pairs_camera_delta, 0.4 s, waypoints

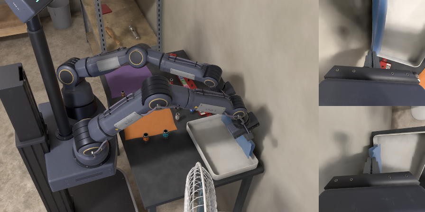R 364 127 1387, 40 55 73, -86 51 9, 2. L 301 0 1518, 40 54 74, -86 51 9, 2. Base. Camera 1225, 0 -71 -70

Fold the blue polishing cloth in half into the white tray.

R: position x=-1 y=+6 z=+5 rotation rx=+0.5 ry=+0.5 rz=-0.5 grip=-2 | L: position x=-1 y=+6 z=+5 rotation rx=+0.0 ry=+0.3 rz=-0.3 grip=-2 | base forward=+0 left=+0 turn_left=+0.0
